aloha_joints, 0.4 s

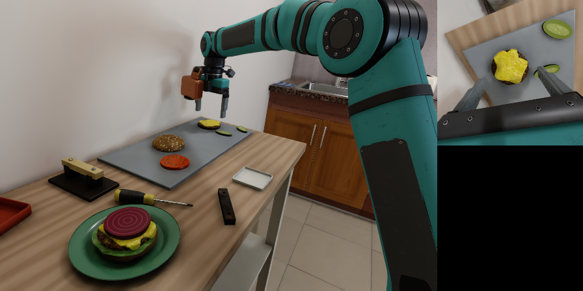R joints 45 28 72 0 80 -120, 679 -614 70, 0 0 -100, -96 26 0, 101. Camera 361 264 331, 27 -88 -39, -94 -33 9
[0.783, 0.491, 1.256, 0.003, 1.392, -2.088, 0.92]

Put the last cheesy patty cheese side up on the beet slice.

[0.782, 0.501, 1.312, 0.003, 1.327, -2.088, 0.92]
